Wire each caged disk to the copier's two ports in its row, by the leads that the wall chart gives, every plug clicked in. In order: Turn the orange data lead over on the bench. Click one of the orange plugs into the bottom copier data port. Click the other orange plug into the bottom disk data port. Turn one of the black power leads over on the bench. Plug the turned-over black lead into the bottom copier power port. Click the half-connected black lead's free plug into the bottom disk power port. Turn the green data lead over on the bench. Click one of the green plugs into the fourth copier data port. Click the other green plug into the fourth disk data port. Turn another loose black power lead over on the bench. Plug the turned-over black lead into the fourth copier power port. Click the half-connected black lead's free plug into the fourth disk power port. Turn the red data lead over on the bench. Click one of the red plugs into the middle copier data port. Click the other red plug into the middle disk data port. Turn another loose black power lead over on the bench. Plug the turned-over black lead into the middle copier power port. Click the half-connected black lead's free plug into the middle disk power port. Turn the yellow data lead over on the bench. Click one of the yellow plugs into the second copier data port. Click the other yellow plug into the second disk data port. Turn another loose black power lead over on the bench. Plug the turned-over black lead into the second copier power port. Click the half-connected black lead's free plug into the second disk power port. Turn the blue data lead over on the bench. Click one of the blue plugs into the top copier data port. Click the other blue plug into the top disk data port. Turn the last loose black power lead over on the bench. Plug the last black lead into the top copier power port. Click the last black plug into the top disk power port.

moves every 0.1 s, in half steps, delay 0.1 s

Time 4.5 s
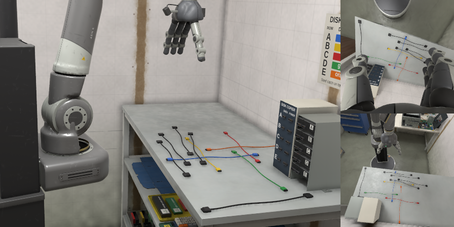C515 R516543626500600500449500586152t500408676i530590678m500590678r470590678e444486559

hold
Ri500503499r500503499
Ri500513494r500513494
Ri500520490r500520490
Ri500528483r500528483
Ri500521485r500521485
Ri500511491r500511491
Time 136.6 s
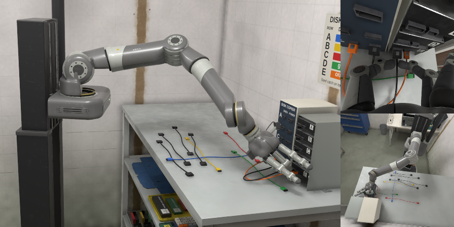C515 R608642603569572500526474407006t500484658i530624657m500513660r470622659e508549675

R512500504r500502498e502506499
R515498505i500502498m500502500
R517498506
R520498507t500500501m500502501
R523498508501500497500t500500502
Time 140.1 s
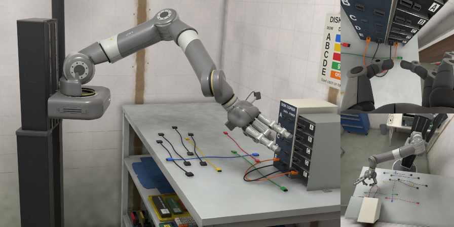C515 R585613597570571499526474407016t500479657i530622659m500518659r470623658e497521678

hold
hold
hold
hold
R498504505499498503500
R497510514500496504500
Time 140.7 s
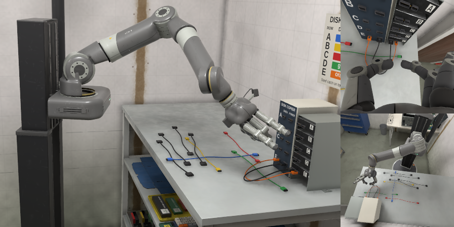C515 R584612597569572500527474407017t500478658i530623659m500519660r470624657e497521678

R498514522499496507500
R496520532498494512500
R492524540499490513500
R491530547499488518500
R487534553496486521500e496498521
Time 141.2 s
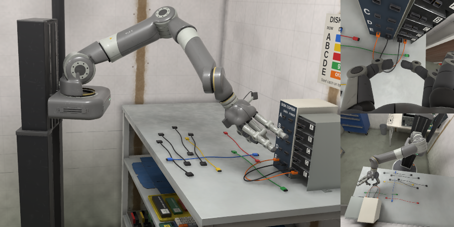C515 R582618607561579504537477410017t500478658i530623659m500519660r470624657e497522683

R485534560494486522500e493494525
R480534562493484525500e492496527
R476536564491482525500e492498529
R474536564489480526500e491498532
R472532563485478528500e490500534
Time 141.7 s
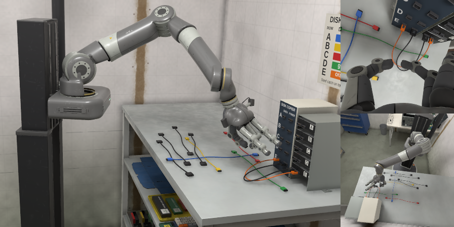C515 R576628624541591505556480419017t500478658i530623658m500519660r470624657e494520690

R469530562483476528500e489500537
R468528560482474529500e489500537
R470522555479474528500e487500538
R472518552478474526500e483500539
R475512549475472523500e482500540
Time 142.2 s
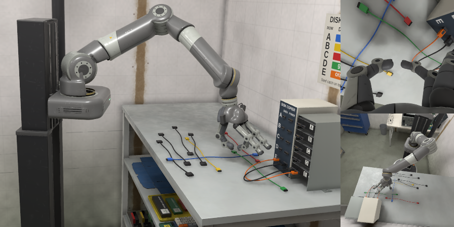C515 R568635638518598496576483437017t500478658i530623658m500519660r470624657e491520699

R479506545474470521500e482498540
R485502543473470519500e482500540
R490498541472468516500e479500539
R496494538471468514500e476500538
R501488539472468511500e478500537
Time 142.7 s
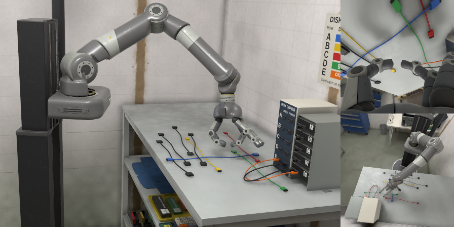C515 R563636651506596472594485469017t500478658i530623658m500519660r470624657e485519711

R508486540473468509500e477500535
R512484540474470506500e479500532
R515484542475470503500e479500532
R519482542477470503500e478500531
R519482542479472502500e480502525
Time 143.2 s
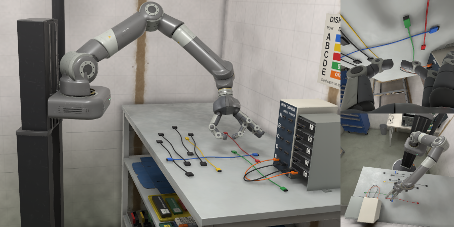C515 R567631662513587453599487502017t500478658i530623658m500519660r470624657e478518720

R519484542481474501500e479500523
R518484540482476499500e481500523
R518486538486478497500e482500520
R516488534488482498500e485500517
R513488532489484500500e488500513
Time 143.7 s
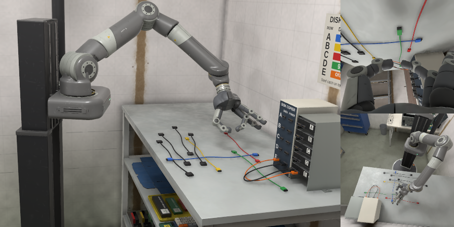C515 R572627672525579444596488525017t500478658i530623658m500519660r470624657e473518725

R510490526491488499500e489500511
R508494520495490498500
R505496513497492499500
hold
hold
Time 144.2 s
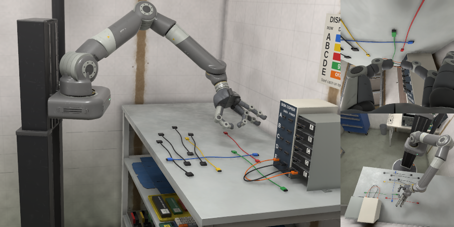C515 R574625677530576443593489534017t500478658i530623658m500519660r470624657e471518727

R502500499
hold
hold
R498510501
R498520501
R500536500
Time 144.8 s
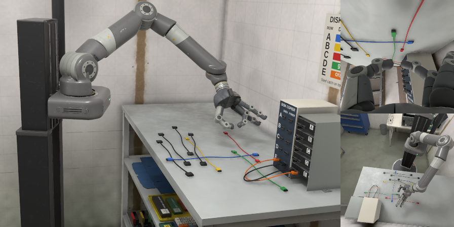C515 R574626677530576443593489534017t500478658i530623658m500519660r470624657e472519727

R502550499
R499556498
R499554498
R498542501
R500526500
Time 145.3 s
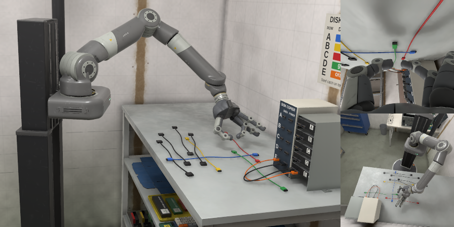C515 R574639677530576443593489534017t500478658i530623658m500519660r470624657e476526729

R500512500
hold
hold
hold
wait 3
R499510498
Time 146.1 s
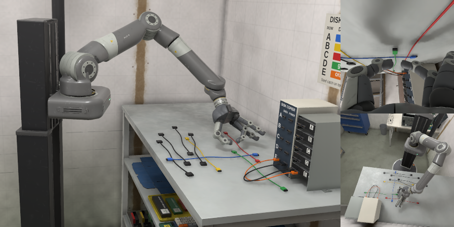C515 R574642677530576443593489534017t500478658i530623658m500519660r470624657e477529730

R500520494499502498500
R501528493
R500530496
R499526496
R499518498
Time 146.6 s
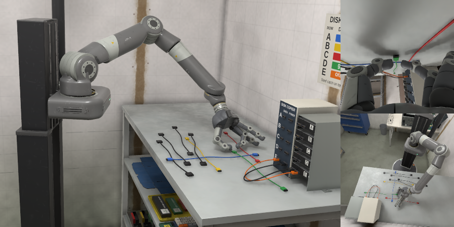C515 R574649676530576442594488533017t500478658i530623658m500519660r470624657e479534731

hold
hold
Rt500505500m500496500
Rt500506500m500495500
Rm500495500
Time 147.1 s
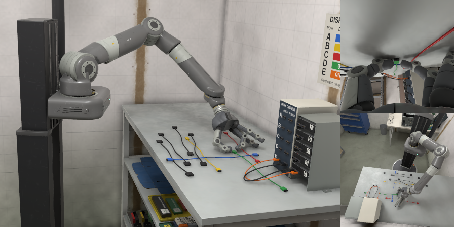C515 R574650676530576442594488533013t500480658i530623658m500517660r470624657e479535731

Rt500504500m500495500
Rt500499500m500499500
Rt500500499i500501499m500496498r500499501
Rt500502498i500496503m500494496r500493506
Ri500492507
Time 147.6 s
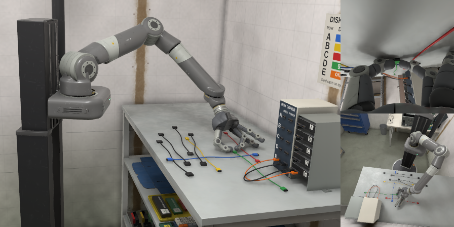C515 R574650676530576442594488533008t500483658i530621660m500514660r470623659e479534731

Rt500504498i500491507m500494497r500492506
Ri500492506r500492506
Ri500492506r500492506
Ri500492506r500492505
Rr500492505
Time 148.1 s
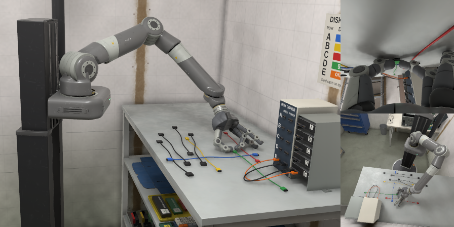C515 R574650676531576443593487533008t500483658i530616664m500514660r470610668e479534731

Ri500492506r500492505
R499492498501502504500r500492505
R499478498502506506500r500492504
R499458503507512506500
R498440512513518506500
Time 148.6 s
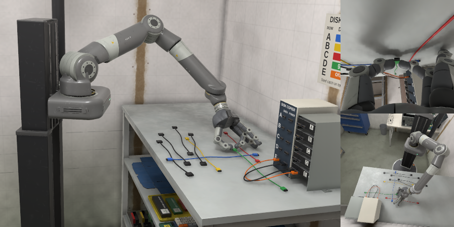C515 R574645676526578444595488528008t500483658i530609670m500514660r470598675e479530728

R496426521517526506500r500497501
R494422528522532506500
R492420533526536507500
R492416533527536504500
R493410525527536502500
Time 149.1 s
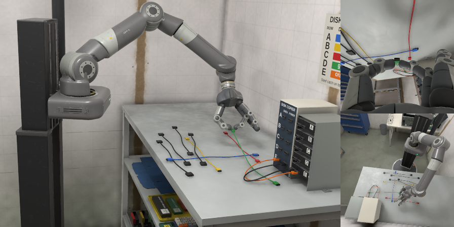C515 R572624684508590457599489497008t500483658i530608670m500514660r470595676e478515717

R495406515527536502500
R499400507528536500500
R501394497527536498500
R500390496526536496500
R500392496526536494500
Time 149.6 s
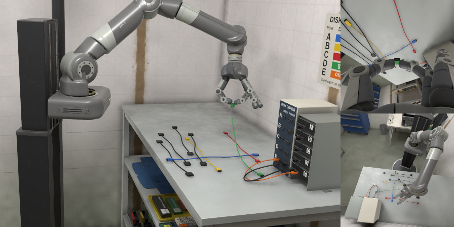C515 R571599686500597477593492465008t500483658i530608670m500514660r470595676e476505706

R501394497527536491500
R499396496526536490500
R499402496523536488500e468464474
R499414496523536487500e464466480
R497430499522534485500
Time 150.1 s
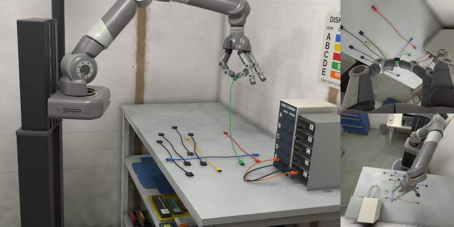C515 R571571686507600500575495434008t500483658i530608670m500514660r470595676e469494696

R497442497519534484500
R497454497519534482500
R497464499518534480500
R498464501515534479500
R496458500513534478500
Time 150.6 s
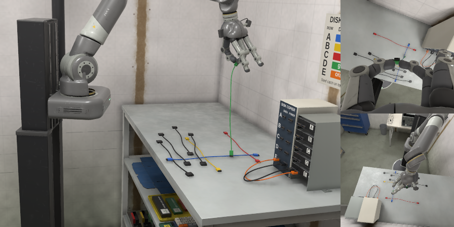C515 R570557686526596513549498413008t500483658i530608670m500514660r470595676e456484691

R496450500511532478500
R497442499510526481500
R498438501506518487500
R498440501501510493500
R500452500501506497500
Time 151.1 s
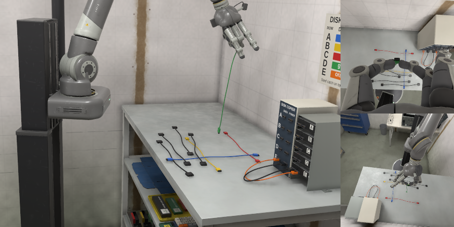C515 R570540686545588512525500403008t500483658i530608670m500514660r470595676e440477686

R502468499
R502486499
R500496500
hold
hold
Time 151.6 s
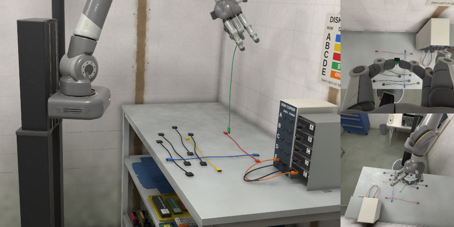C515 R570536686545588512524500403008t500483658i530608670m500514660r470595676e440477686

hold
hold
hold
hold
hold
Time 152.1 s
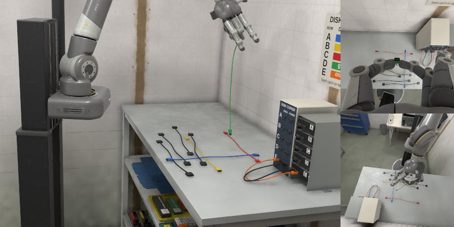C515 R570536686545588512524500403008t500483658i530608670m500514660r470595676e440476686

hold
hold
hold
hold
hold
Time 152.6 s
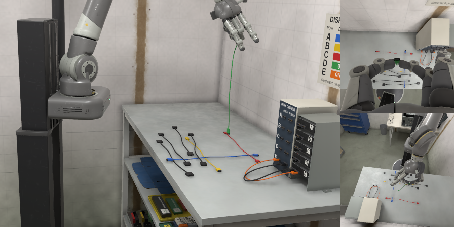C515 R570536686545588512524500403008t500483658i530608670m500514660r470595676e440477686

hold
hold
hold
hold
hold
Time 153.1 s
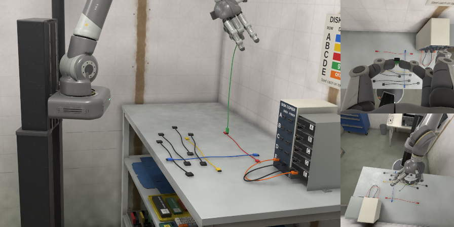C515 R570536686545588512524500403008t500483658i530608670m500514660r470595676e440477686

hold
hold
hold
hold
hold
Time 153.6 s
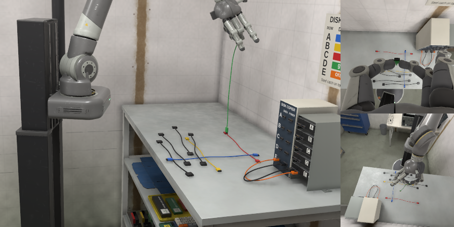C515 R570536686545588512524500403008t500483658i530608670m500514660r470595676e440477686

hold
hold
hold
hold
hold
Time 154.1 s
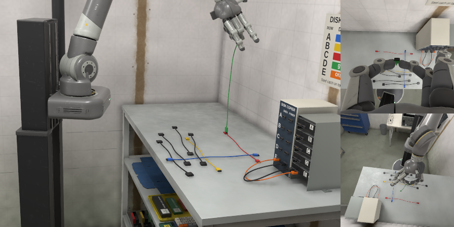C515 R570536686545588512524500403008t500483658i530608670m500514660r470595676e440477686

hold
hold
hold
hold
hold
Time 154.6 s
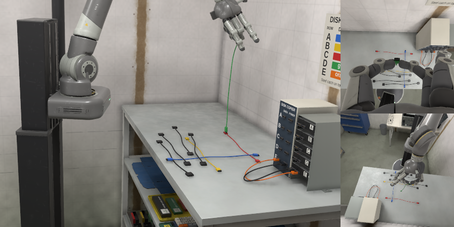C515 R570536686545588512524500403008t500483658i530608670m500514660r470595676e440477686

hold
hold
hold
hold
hold
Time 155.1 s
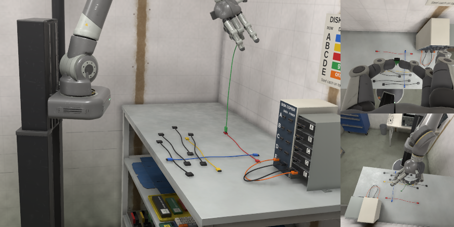C515 R570536686545588512524500403008t500483658i530608670m500514660r470595676e440477686

hold
R499498498500504500500
R496498495500510500500
R492500490500518500500
R488502487500524500500t500505497m500495498
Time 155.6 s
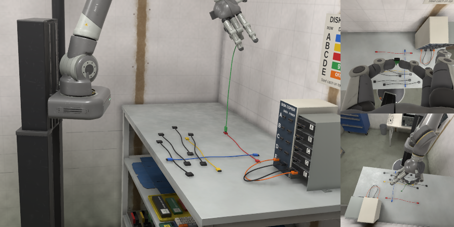C515 R569536685546588508517500401008t500483658i530608670m500514660r470595676e439476686

R484504483500528500500
R479506476500530500500
R474504467498528501500e474494500
R470506458498528501500
R468510448500530500500
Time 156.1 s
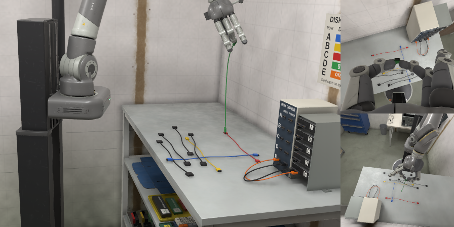C515 R564537678547588497492500400008t500483658i530608670m500514661r470595676e434475686

R466510436500530500500
R463512424498530501500
R464514415498530501500
R467514408498530501500
R470514400499528503500
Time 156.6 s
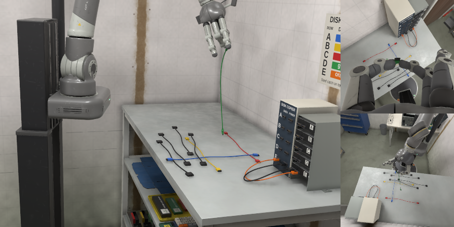C515 R553541655544588482461500408007t500483658i530608670m500514661r470595676e425472674

R475514396501528502500
R482514397500530500500
R488512395498530501500
R492512395498530501500e550514553
R497512398498530501500e563520550
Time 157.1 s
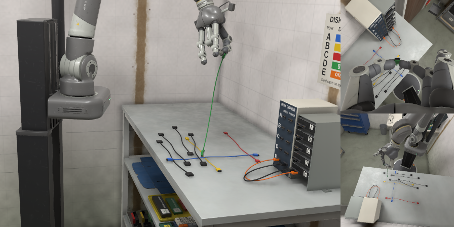C515 R549544628537589472440500420007t500483658i530608670m500514661r470595676e428472676

R499512397498528501500e570522534
R503512400498528501500
R506510403499530498500
R508508413499530498500
R510508423497528499500
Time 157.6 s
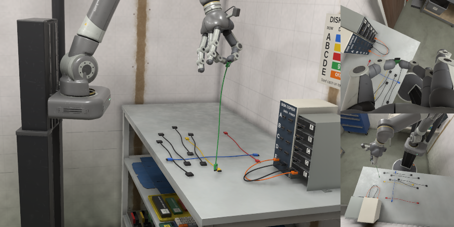C515 R549548600528589463419500441007t500483658i530608670m500514661r470595676e448479684

R510506433497528499500
R508504445499530498500
R506504457500530500500
R507504465498528501500t500503498m500493496
R507504474497528499500
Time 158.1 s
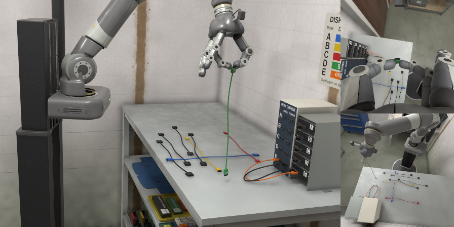C515 R551549583515589456405500468007t500483658i530608670m500514661r470595676e470490682

R504504483499526498500
R501502491500516500500
hold
hold
hold
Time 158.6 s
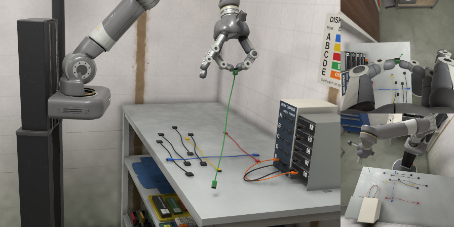C515 R552550581509588454402500481008t500483658i530608670m500514661r470595676e475494681

hold
R493510514500504500500m500494497
R484522530500508500500t500503499i500501499m500495498r500503499
R477530550498506501500t500502499i500503498m500496498r500507497
R475534566497504499500i500505496m500497498r500509495
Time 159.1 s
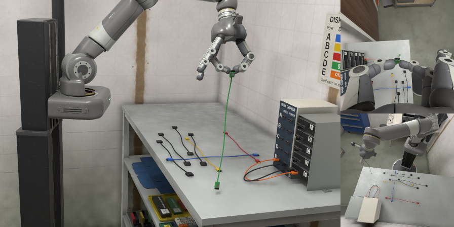C515 R549554587507588453401500484008t500483658i530609670m500514661r470598675e472494688

R472534580494506500500i500505496r500510495
R469532590489508500500t500501499i500505496r500509495
R475536592486510502500i500508494r500508495
R477540593484512502500m500498499r500506496
R484546593481512501500i500507494r500505496
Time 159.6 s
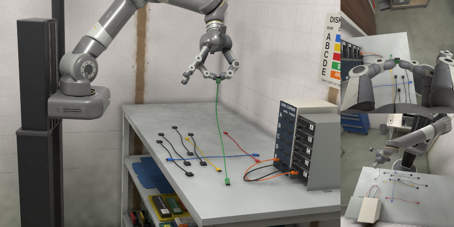C515 R541564611505583444400500491008t500483658i530614666m500514660r470611667e462497712

R489552591481512501500r500504497
R493562585482514503500i500505496r500503498
R497570579482514503500r500503498
R500578575482512503500i500506495
R502582575482512503500e505594561
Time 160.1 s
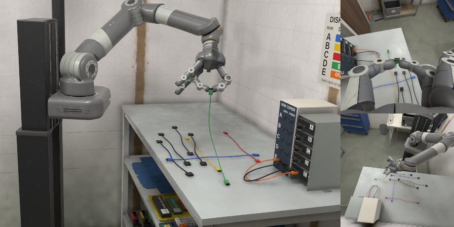C515 R539582634497571430400499504008t500483658i530617663m500514660r470616664e461520738

R507584571483512505500r500501499
R509586565483512505500
R511588565483512505500
R512588562483512505500
R514592557483512505500
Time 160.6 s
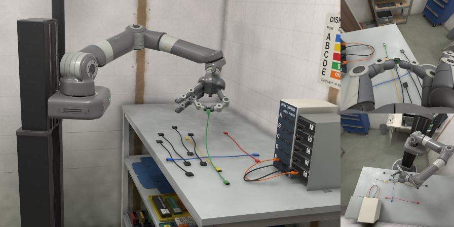C515 R541605652485557419401497516008t500483658i530617664m500514660r470617663e463549749

R515592552484512504500
R516592550484510504500
R517588547485510506500
R515580543485512506500e531590475
R516570539487510505500e531582470
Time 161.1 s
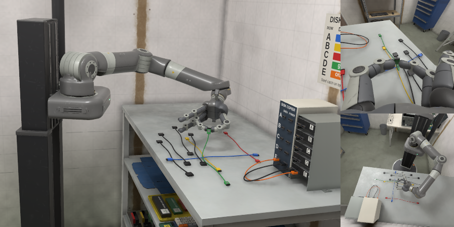C515 R545627665475544414404496526008t500483658i530617664m500514660r470617663e468570748

R515562537493506503500e527562472
R515552533496504501500
R512538523
R508526514
R503510507t500501500i500501499m500499500
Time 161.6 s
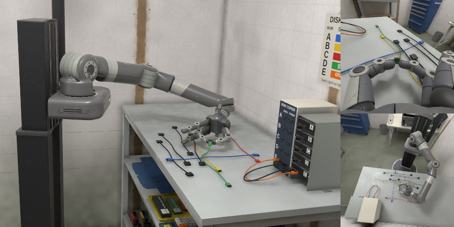C515 R548643674469537412405495531008t500483658i530617664m500514660r470617663e475587740

R501502502t500499500i500501500m500501500
Rt500498500m500502500
Ri500501499
Ri500500501
R501500502i500498502
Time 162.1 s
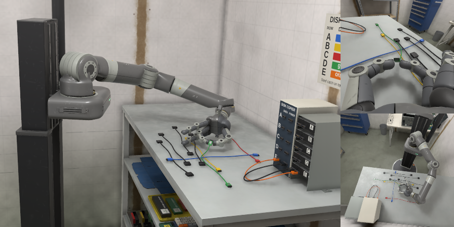C515 R548643674470538412405495531011t500481658i530617664m500515660r470617663e475587740

R504500511i500500501
R509496522
R510484530i500504496m500501500r500503498
R511472532t500498500i500506495m500504500r500505496
R510462524m500503500r500505496
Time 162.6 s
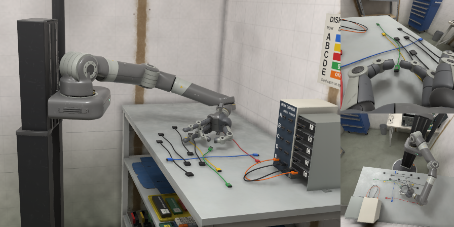C515 R551640681470538412405495531013t500481658i530617664m500517660r470620661e477585739

R506462515t500498500i500505496r500504496
R503476507i500505495
Ri500504496r500502498
Ri500504496
hold
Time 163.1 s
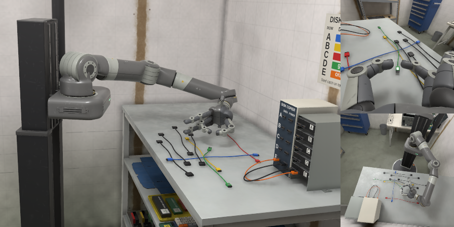C515 R552634683470538413405495531016t500479658i530620661m500519660r470624657e477582739

hold
hold
hold
R499500498506500500500
R497500499516502496500
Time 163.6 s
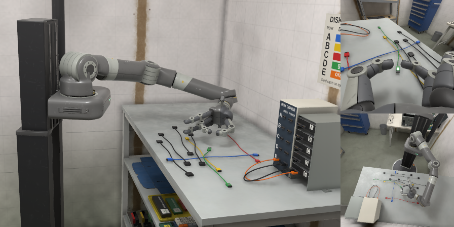C515 R552635683470539413405495531016t500479658i530621660m500519660r470625657e477581740

R497500497527502491500
R496500495537502489500
R495502493544504486500
R495502493550504484500
R497502493552504485500i500505496
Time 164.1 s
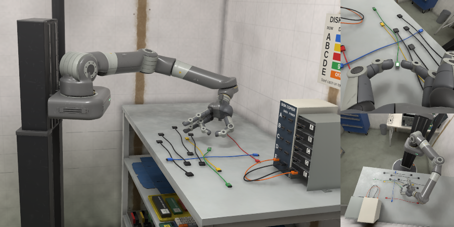C515 R551636682473570434405494532016t500479658i530621660m500519661r470625657e474565743

R494500491552504485500
R494502491552504483500
R494504491552504483500i500501499
R496504489552504483500
R495504487552504485500
